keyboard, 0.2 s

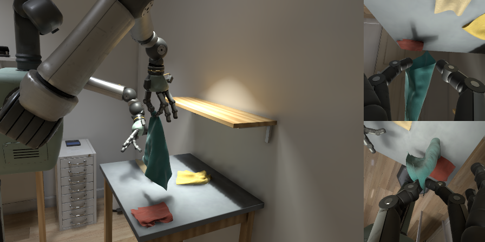R -89 192 963, 1 99 14, 86 6 -50, 0, tips 0 -8 146, 23 77 145, 0 7 148, -23 77 145. L -143 406 1159, 31 67 -67, 90 0 43, 37, tips 0 28 145, 23 -103 129, 0 -26 146, -23 -103 129. Base. Camera 560, 2 22 98, 100 -7 0

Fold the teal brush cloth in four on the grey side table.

-
